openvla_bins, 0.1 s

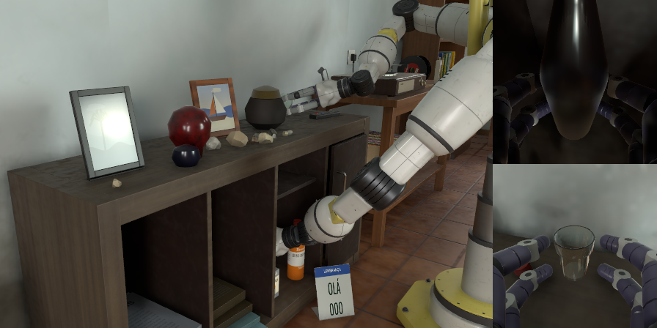R 194 -275 2010, -88 20 42, 37 -26 89, 86, tips 29 -55 235, 29 56 235, -29 56 235, -29 -56 234. L -29 364 1831, -79 32 52, 47 -24 85, 72, tips 29 48 234, 29 -50 234, -29 -54 234, -29 52 234. Camera 1057, 1 -96 -27

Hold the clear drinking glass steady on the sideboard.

129 128 128 128 128 128 83 128 133 128 128 123 128 128 123 128 128 133 128 135 115 126 128 137 131 73 128 128 128 128 128 128 128 128 128 128 128 128
